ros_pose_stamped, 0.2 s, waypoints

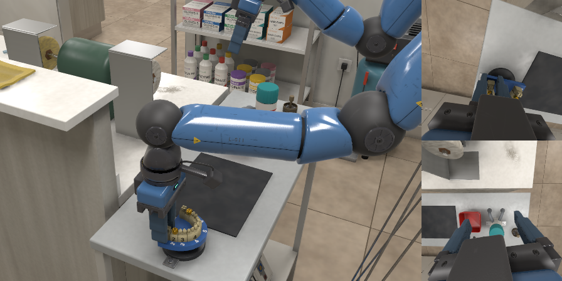R 558 -222 233, 25 0 -97, 0 -100 0, 94. L 577 311 57, 0 0 -100, -10 -100 0, 22. Base. Camera 364 870 632, 19 -82 -54, -97 -25 4
right_pose: {position: {x: 0.5581, y: -0.2222, z: 0.2328}, orientation: {x: 0.992, y: 0.001, z: 0.125, w: 0.001}}
right_gripper: {position: 0.0940}
left_pose: {position: {x: 0.5771, y: 0.3106, z: 0.0566}, orientation: {x: 0.999, y: -0.049, z: 0.000, w: 0.001}}
left_gripper: {position: 0.0216}
base: {forward: 0.0000, left: 0.0000, turn_left: 0.000}

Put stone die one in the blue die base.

right_pose: {position: {x: 0.5580, y: -0.2223, z: 0.2328}, orientation: {x: 0.992, y: 0.001, z: 0.126, w: 0.001}}
left_pose: {position: {x: 0.5764, y: 0.3103, z: 0.0696}, orientation: {x: 0.999, y: -0.049, z: 0.001, w: 0.001}}
left_gripper: {position: 0.0296}
base: {forward: 0.0001, left: -0.0001, turn_left: 0.000}
